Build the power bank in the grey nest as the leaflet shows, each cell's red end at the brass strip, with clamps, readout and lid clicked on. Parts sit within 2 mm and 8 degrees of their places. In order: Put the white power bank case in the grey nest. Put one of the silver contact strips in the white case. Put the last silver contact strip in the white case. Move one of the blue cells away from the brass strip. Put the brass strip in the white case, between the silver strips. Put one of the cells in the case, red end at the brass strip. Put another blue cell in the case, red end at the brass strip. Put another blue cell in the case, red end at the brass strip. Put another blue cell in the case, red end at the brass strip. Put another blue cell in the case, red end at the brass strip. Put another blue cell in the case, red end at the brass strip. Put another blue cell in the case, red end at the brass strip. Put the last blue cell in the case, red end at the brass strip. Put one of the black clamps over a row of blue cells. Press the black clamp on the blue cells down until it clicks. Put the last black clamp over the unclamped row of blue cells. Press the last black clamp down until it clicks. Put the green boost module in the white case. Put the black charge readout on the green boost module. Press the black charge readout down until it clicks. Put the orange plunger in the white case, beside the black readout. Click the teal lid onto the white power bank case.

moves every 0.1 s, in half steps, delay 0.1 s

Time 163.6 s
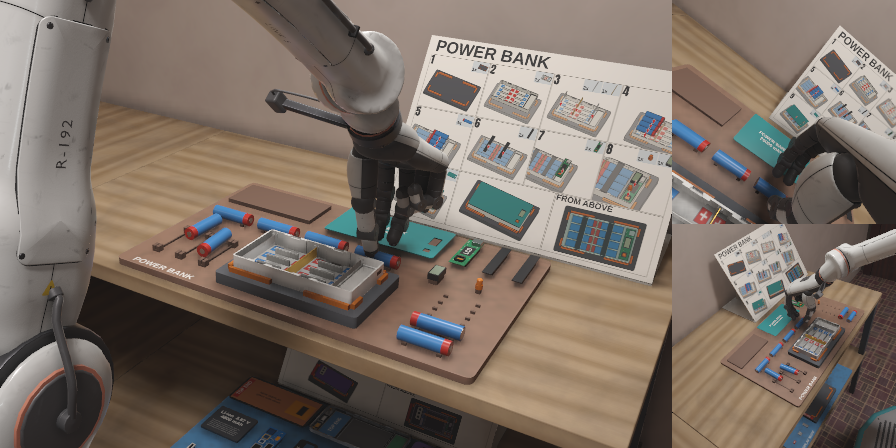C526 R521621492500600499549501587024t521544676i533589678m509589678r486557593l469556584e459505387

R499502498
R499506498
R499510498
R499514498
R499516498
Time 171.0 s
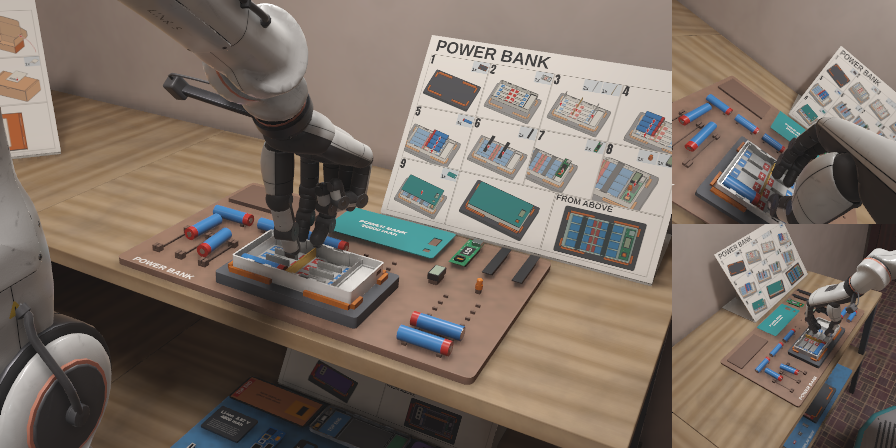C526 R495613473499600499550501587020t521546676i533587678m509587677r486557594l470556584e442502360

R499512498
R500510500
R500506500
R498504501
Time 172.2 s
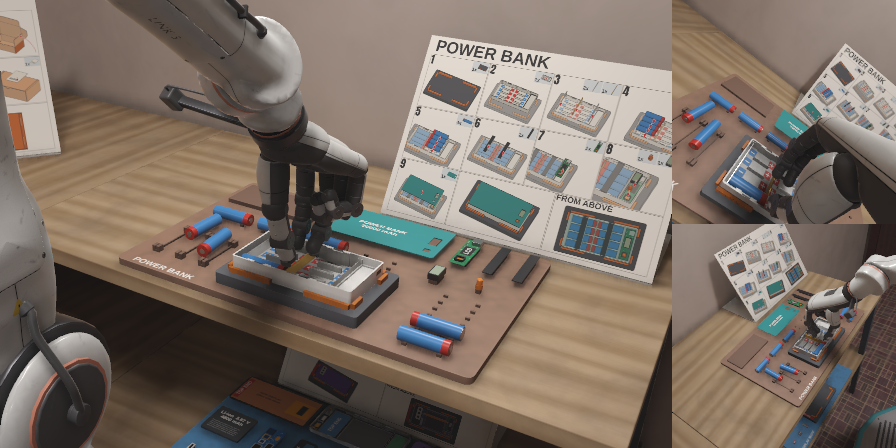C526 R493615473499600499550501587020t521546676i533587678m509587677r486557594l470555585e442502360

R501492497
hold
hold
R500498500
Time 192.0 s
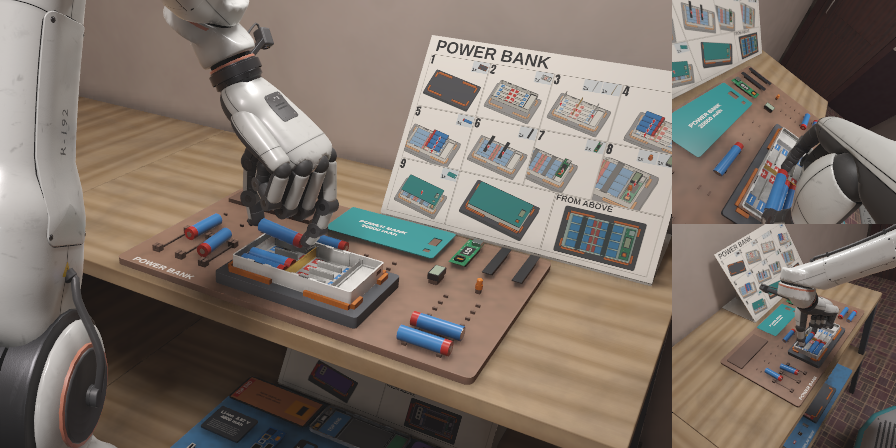C526 R488614484489599505586512451039t521525677i521607678m509564589r486560580l469559572e450507397

R499508498500502500500
R499512498
R502512499
R501510497
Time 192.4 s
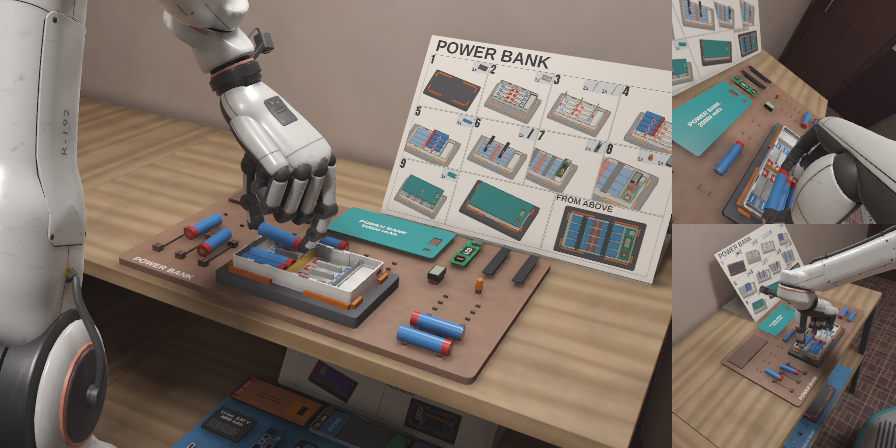C526 R488616484489599505586512450039t521525677i521607678m509564589r486560580l469559572e450508398

R503506497
R503504497
R505502496
hold
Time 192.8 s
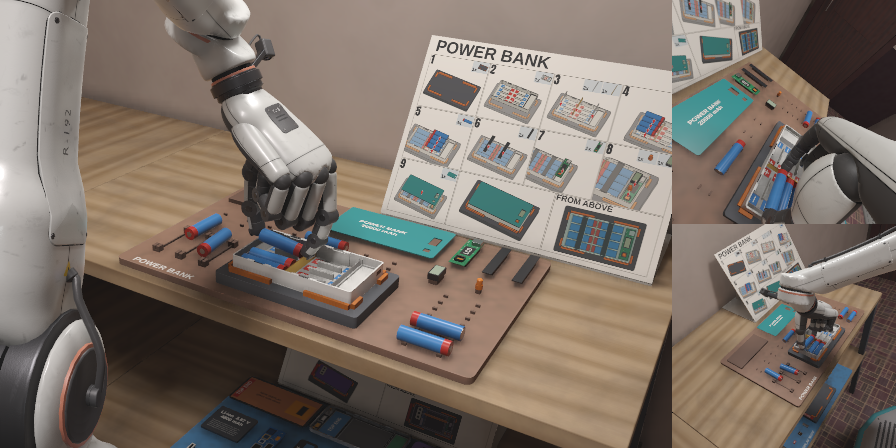C526 R489618484489599505586512450039t521525677i521607678m509564589r486560580l469559572e450508399

R503498497t500507499i500493499
Rt500502500i500498500
Rt500499500i500501500
Rt500499500i500502500
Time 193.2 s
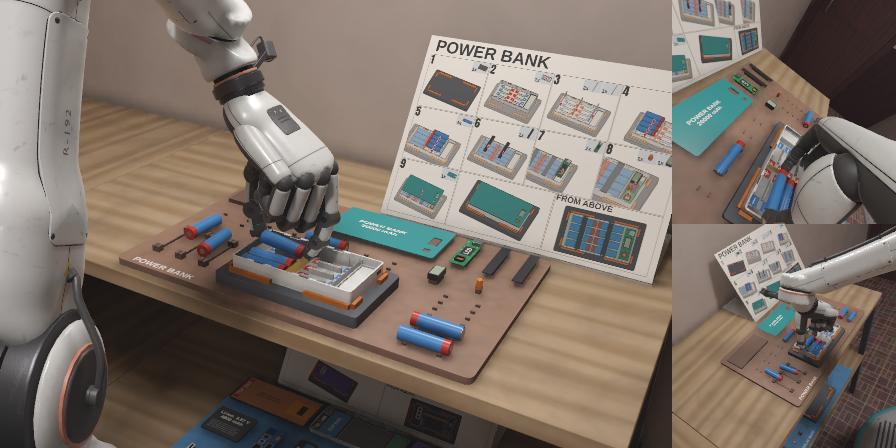C526 R489618483489599505586512450040t521524677i521607678m509564589r486560580l469559572e450508399

Rt500499500i500502500
Rt500498500i500502500
Rt500496500i500503500m500499503r500499502l500499502
Rt500497500m500499508r500496504
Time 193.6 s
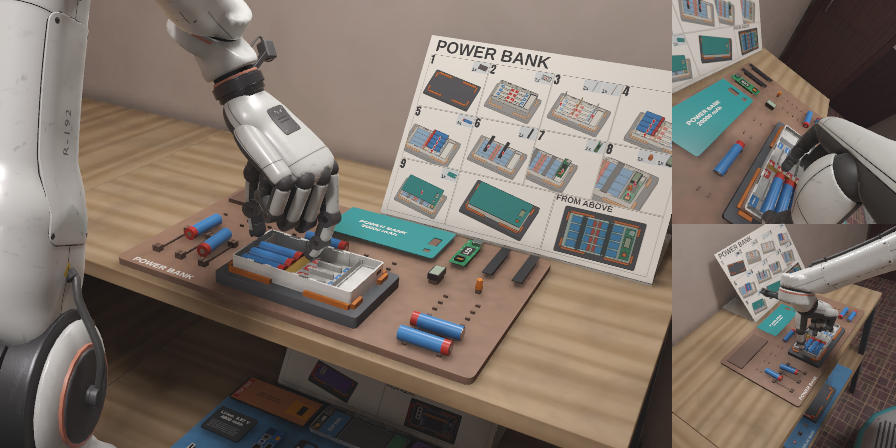C526 R489618483489599505586512450043t521523677i521610678m509564589r486560580l469559572e450508399

Rm500499508r500498508l501497507
Rm500500509r500499506l501498505
Rm500499508r500500504l501497505
Rm500499507r500500503l501498504
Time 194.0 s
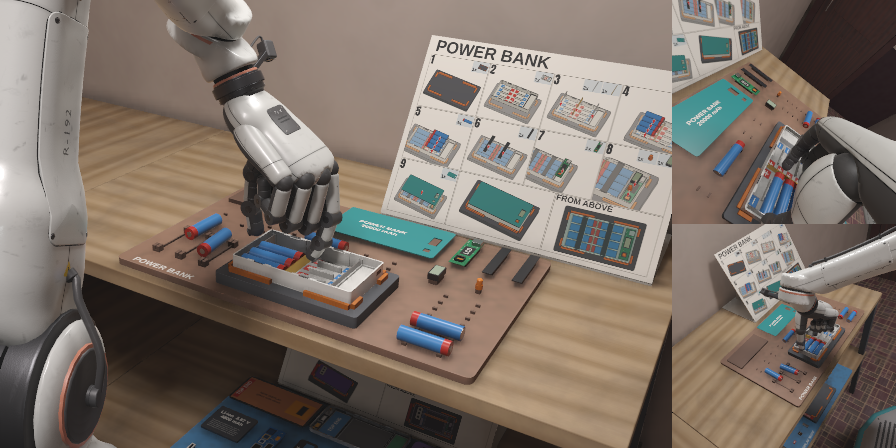C526 R489618483489599505586512450046t521520677i521612678m509563600r486557588l469556579e450508399

Rt500501500r500500503
Rr500500503l501500503
Rr500500503
Rr500500503l500501502
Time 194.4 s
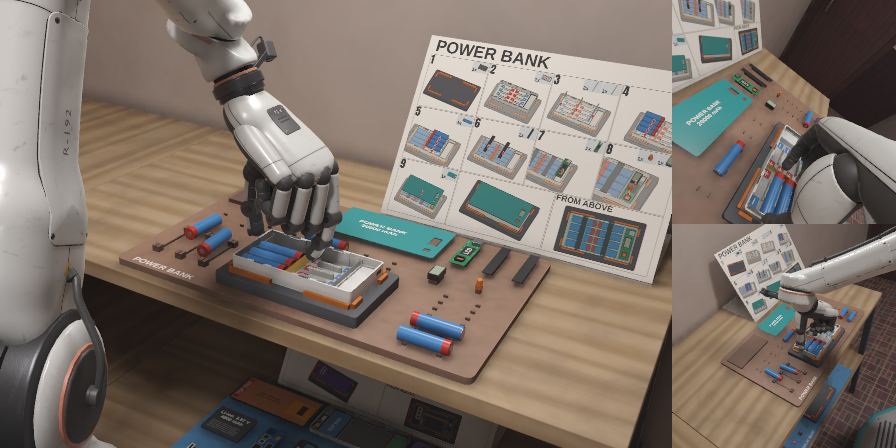C526 R489618483489599505586512450045t521521677i521612678m509562605r486557591l470554583e450508399

R501490497
R501482497t500499500i500502500
R506476506
R515478518499500498500i500501500
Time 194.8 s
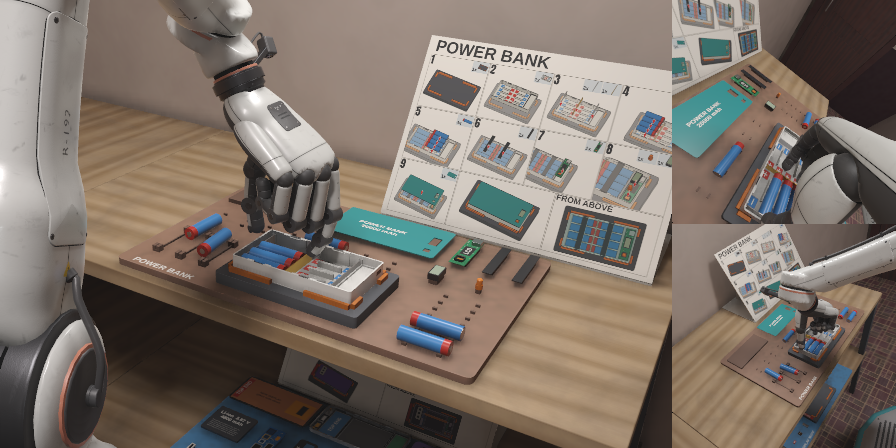C526 R489615483489599505586512450045t521521677i521613678m509562605r486557594l470555584e450508398

R529490540495500493500
R542504557494500489500
R548520568494498489500
R546530562494498489500
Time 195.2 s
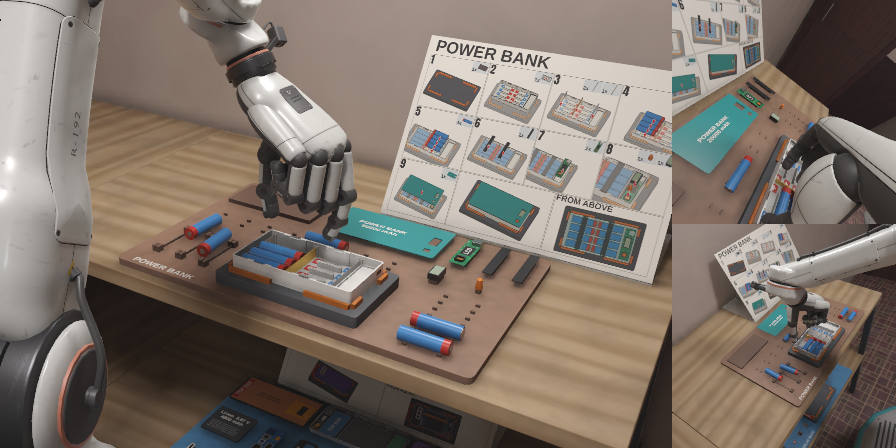C526 R497614493494600502586506450046t521520677i521613678m509562605r486557594l470555584e453514411

R533532545497498491500
R520526525
R510512509503500497500
hold
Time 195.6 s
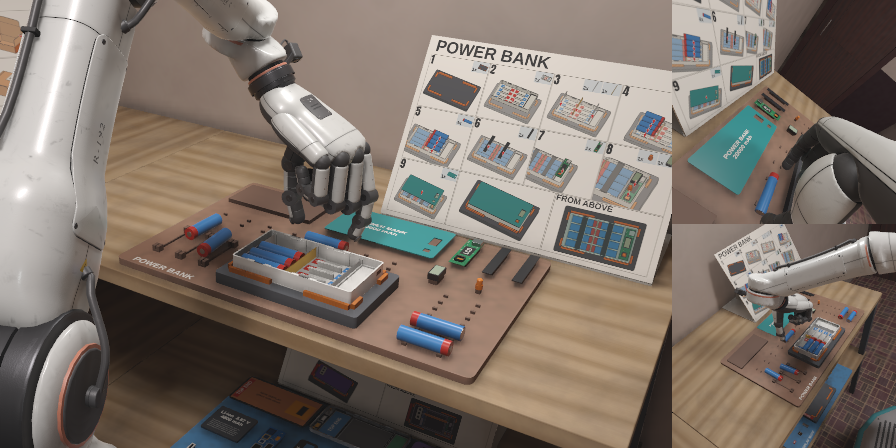C526 R503620502499600498587500450046t521520677i521613678m509562605r486557594l470555584e455520419

hold
hold
R500504500
R498510501
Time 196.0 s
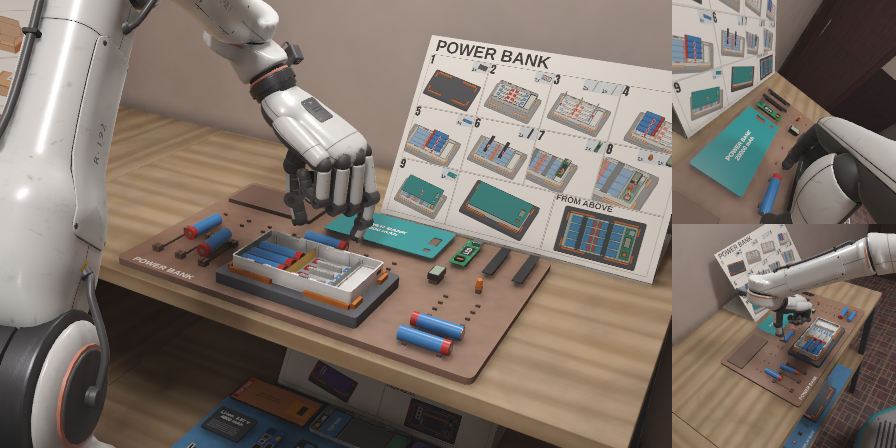C526 R504621502499600499587500450046t521520677i521613678m509562605r486557594l470555584e455520419

R499516498
R499518498
R501516497
R499512498
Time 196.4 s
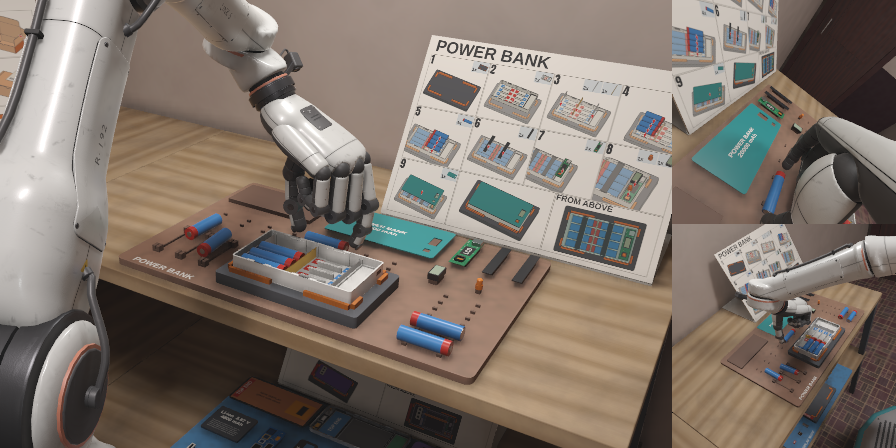C526 R503624502499600499587500450046t521520677i521613678m509562605r486557594l470555584e455521420

hold
hold
R501498497
Rt500506500i500495500
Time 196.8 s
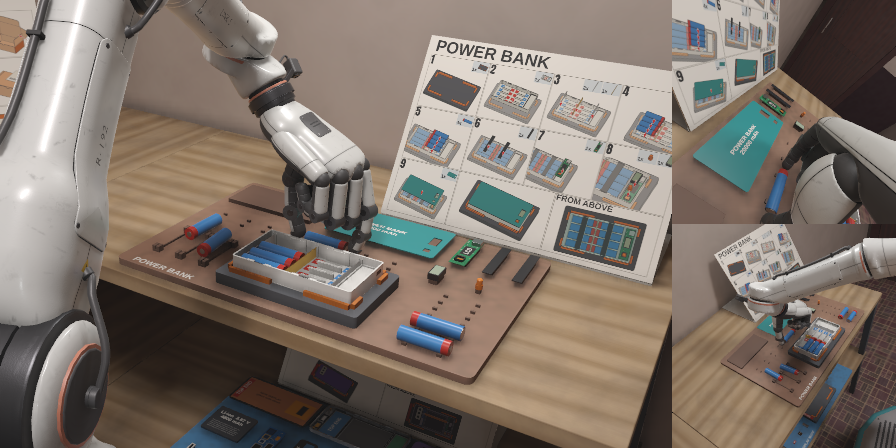C526 R503626502499600499587500450046t521520677i521613678m509562605r486557594l470555584e455521421

hold
Ri500495500
Rt500500499i500494500
Rt500502500i500497500
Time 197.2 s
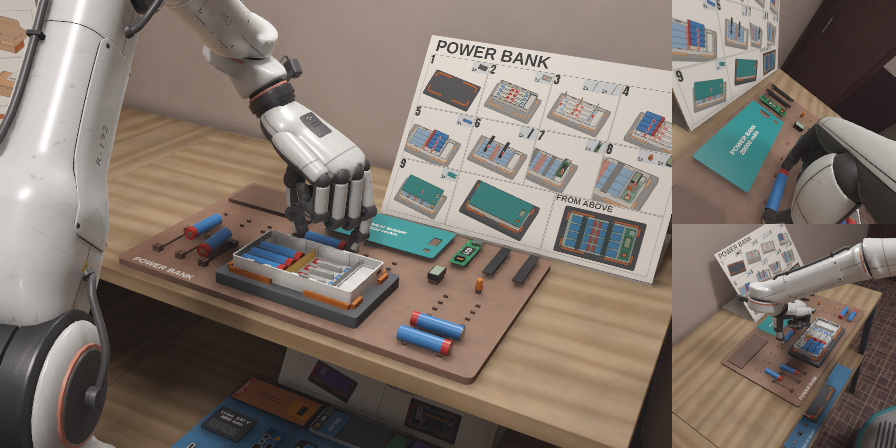C526 R503626502499600499587500450039t521524677i521608678m509562605r486557594l470555584e455521421

Rt501506499i501495499m500500498r500500498l500501498
Rt501511499i501493499m500500495r500500496l501501496
Rr500500496
Rt500510499i501491499m500500495r500500496l501501496
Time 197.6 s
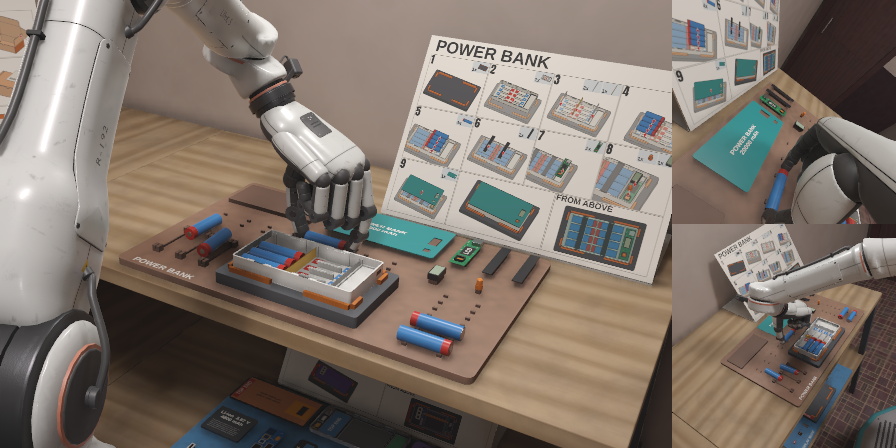C526 R503626502499600499587500450038t522526677i521608678m509562601r486557590l470556581e455521421

Rm500500496r500500496l501501497
Rm500500496r500500496l500501497
Rm500500496r500501496l500501497
Rm500500496r499501496l500501497
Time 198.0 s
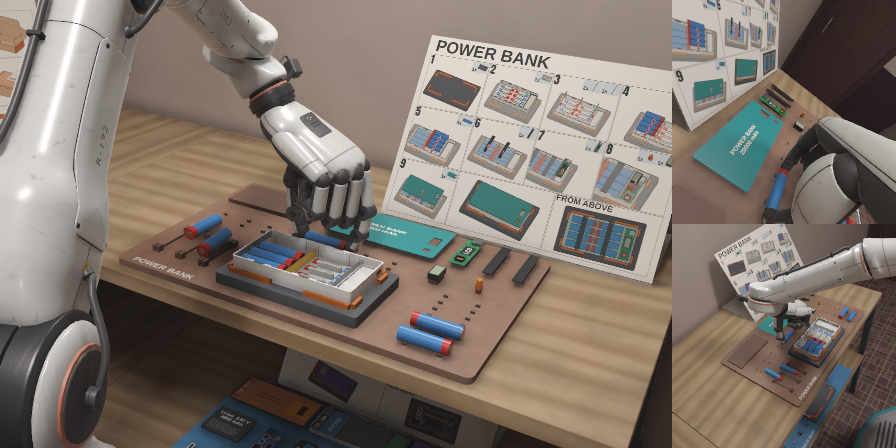C526 R503626502499600499587500450037t521526677i522608678m509562596r486557585l470557577e455521421

R499490496m500500496r499501496l500501497
R495478491501500502500m500501496r499501496l500501497
R483462476504500505500
R465450455505500509500t501509499m500502498r500502498l500501498
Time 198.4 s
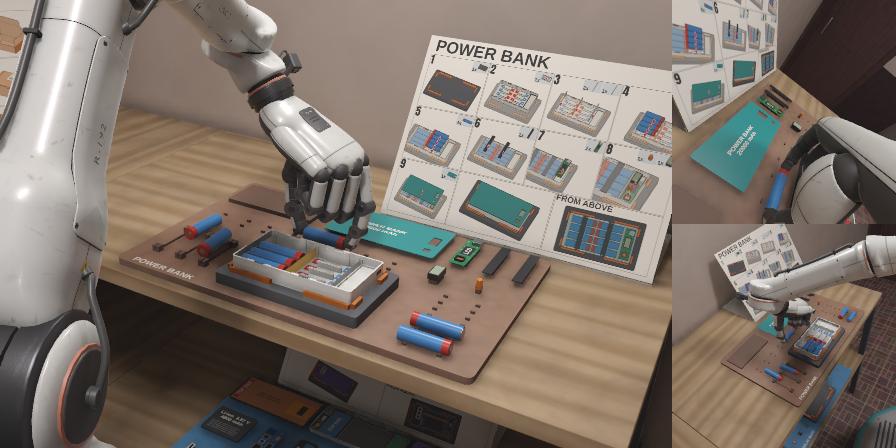C526 R502622500498600500587502450038t521526677i522608678m509563591r486559581l469559573e454518417

R452450443507500513500
R452464443507500513500
R465480455503500509500
R483492476500500506500
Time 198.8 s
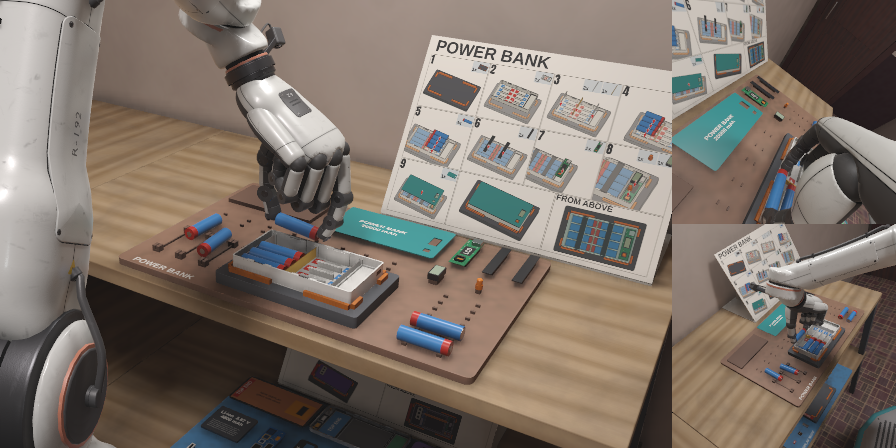C526 R492614489490599506586511451039t521526677i522608678m509564590r486560580l469560572e451509402

R495498491m500500499r500501499
hold
hold
hold
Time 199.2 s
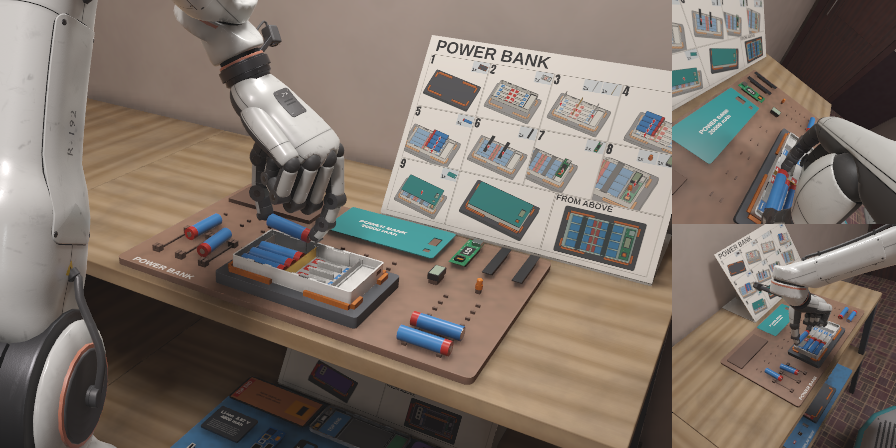C526 R491614488489599505586512451039t521526677i522608678m509564589r486561579l469560572e451509402

R499502498
R499506498499502498500
R499510498
R501512497
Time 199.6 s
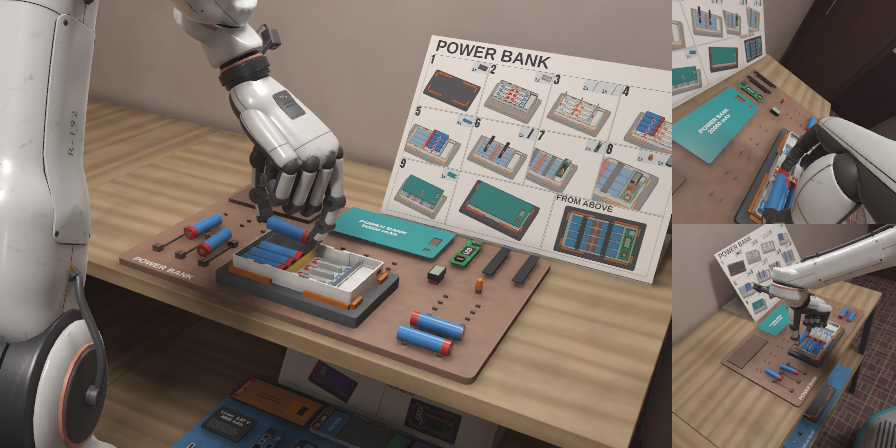C526 R491615489490599505586511450039t521526677i522608678m509564589r486561579l469560572e451510403

R501512497
R503508497501500502500
R502502495
R504500494
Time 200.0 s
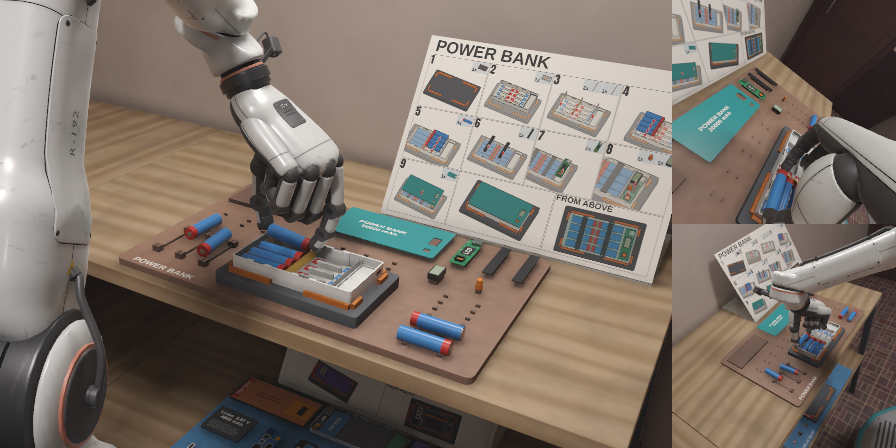C526 R491617488489599505586512450039t521526677i522608678m509564589r486561579l469560572e451510403

R503500497
Rt501507499i500493499
Rt500502500i500498500
Rt500499500i500501500
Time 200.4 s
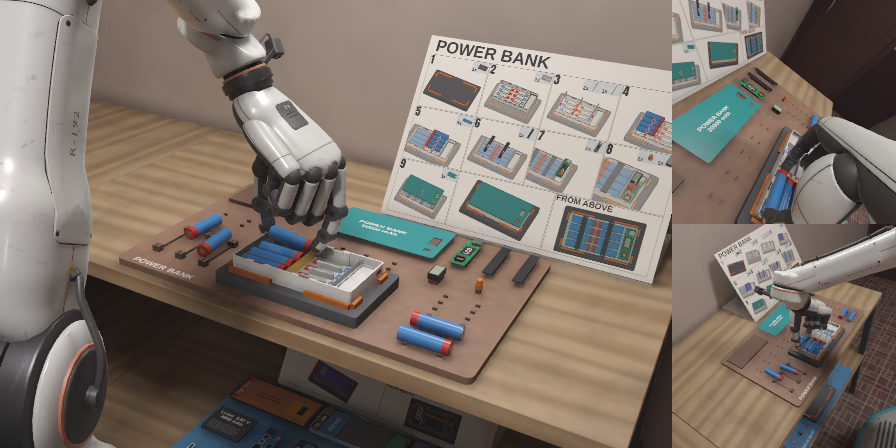C526 R492618488489599505586512450039t522525677i521608678m509564589r486561579l469560572e451510403

Rt500499500
R501498497t500498500i500502500
Rt500498500i500502500
Rt500496500i500503500m500499503r500499502l500499502
Ri500502500m500499508r500496504
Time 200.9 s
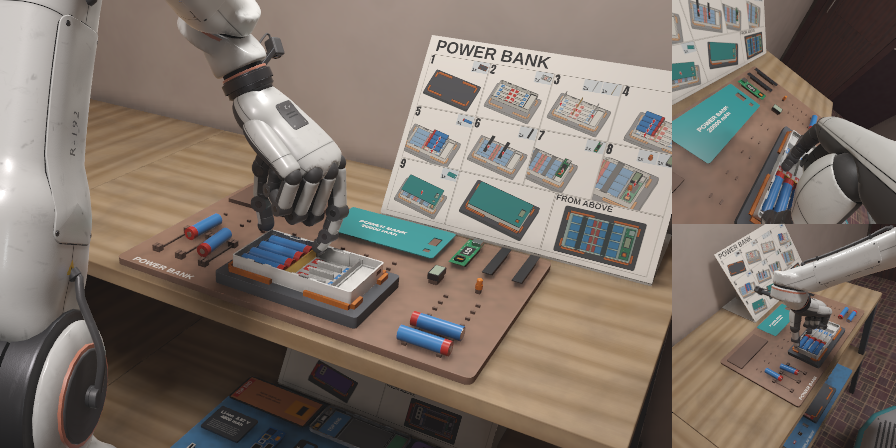C526 R492618488489599505586512450043t521523677i521611678m509564589r486561579l469560572e451510403

Rt500498500m500499508r500497509l501497507
Rm500500509r500499506l501498504
Rm500500508r500500504l501498507
Rm500499507r500500503l501499506
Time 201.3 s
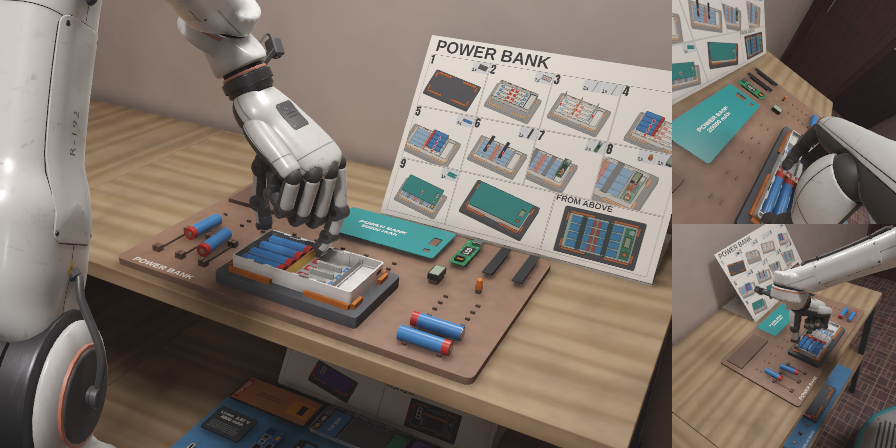C526 R492618488489599505586512450045t521521677i521612678m509563600r486557587l469557578e451510403

Rl501499506
Rr500500503l500500503
Rm500500501r500500503l500500501
Rr500500503
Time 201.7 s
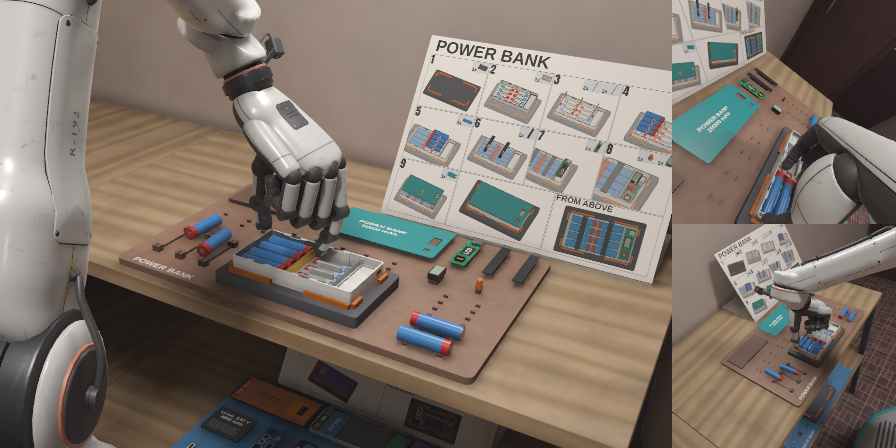C526 R492618488489599505586512450045t521520677i521612678m509562605r486557591l470555584e451510403

R499490498
R499480498t500498500i500503500
R497476499502496499500t500497500
R496480499502492499500
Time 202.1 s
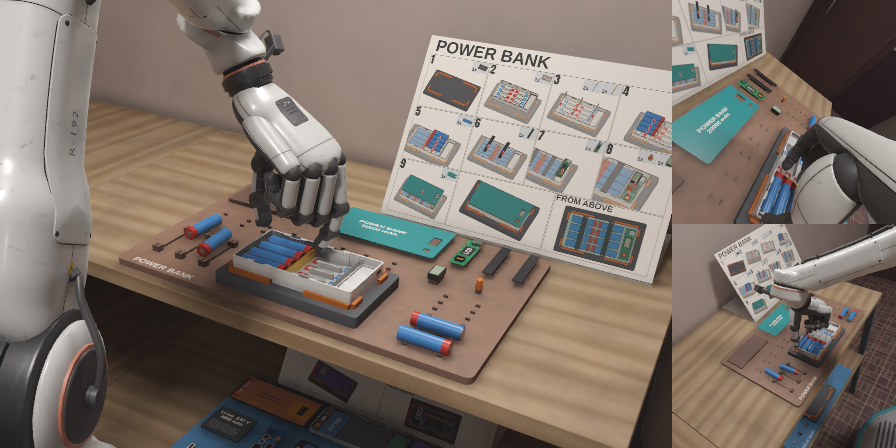C526 R492615488489599505586512450047t521520677i521614678m509562605r486557593l469556584e451509401

R488488502501482497500
R481494507501468496500
R472498510502454495500
R464496513504442494500
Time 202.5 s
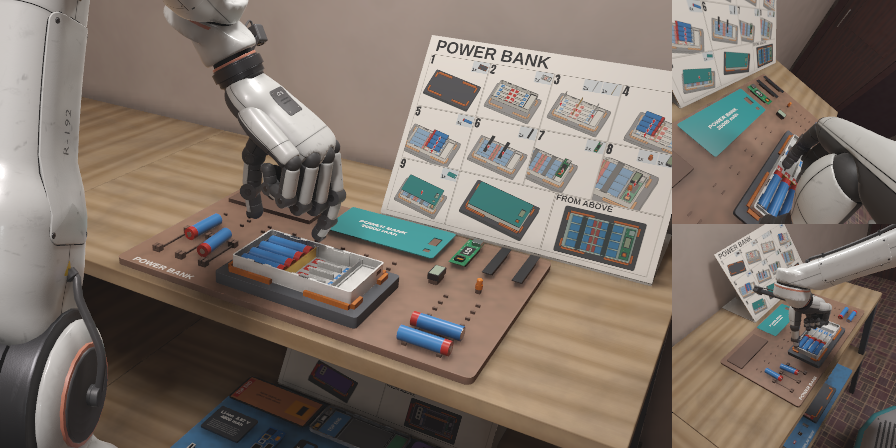C526 R488613489490599504594510467049t521518677i521615678m509562605r486557593l470556584e449507397

R458496513504432492500
R454498514504428492500
R455498516504426494500
R455498516504426494500
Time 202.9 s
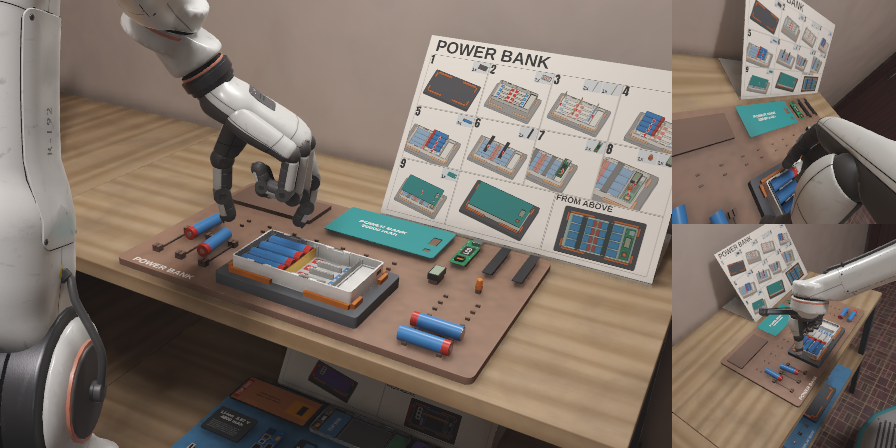C526 R479613493494600501598506518049t521518677i521615678m509562605r486557593l470556584e446504386

R455496516504424494500
R454496514503426497500
R459498515501430497500
R460504514501434497500
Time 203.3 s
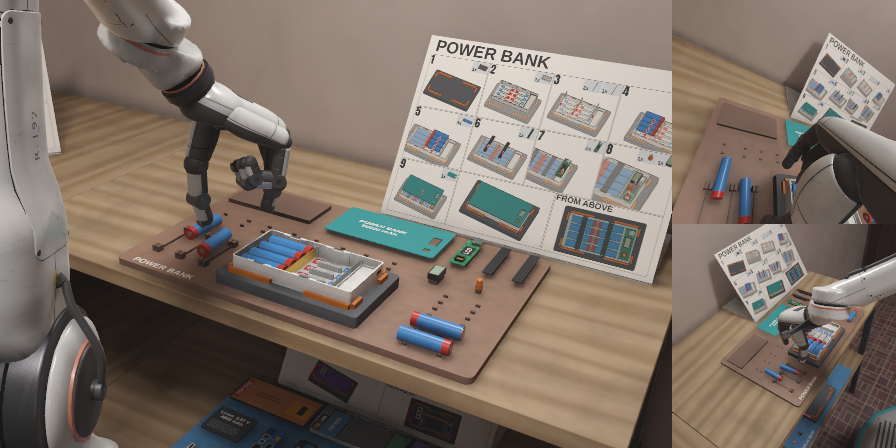C526 R470613497498600499574502568049t521518677i521615678m509562605r486557593l470556584e446502378

R468516511502448499500
R477528508502460499500
R487532505503474501500
R494524502503488501500
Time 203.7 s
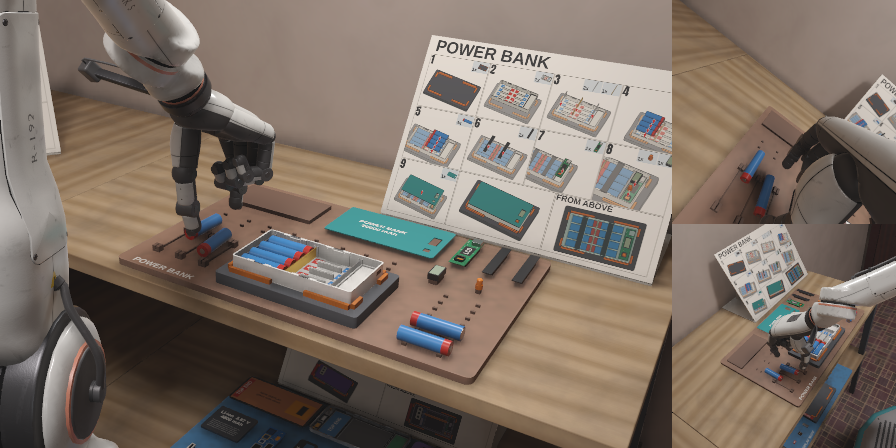C526 R463618499501600498544501590049t521518677i521615678m509562605r486557593l470556584e446502379

R499514498
hold
R501498497501500502500
hold
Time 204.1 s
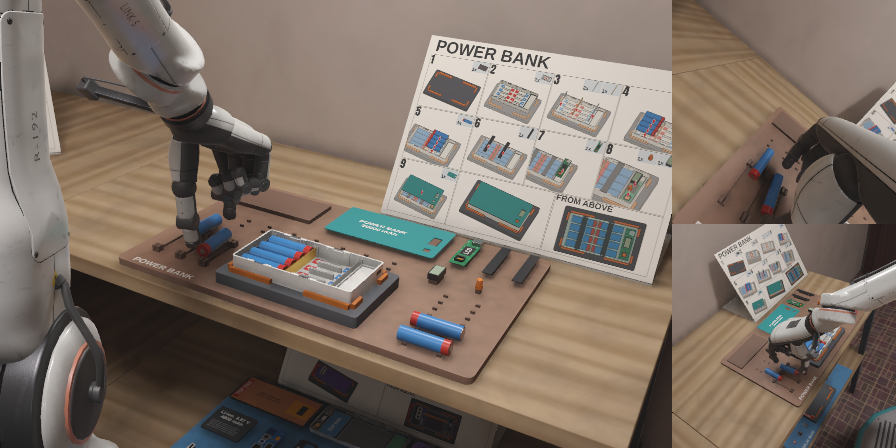C526 R463621499500600499541501591049t521518677i521615678m509562605r486557593l470556584e446503379

R502498499
R502500499
R502504499
R500510500
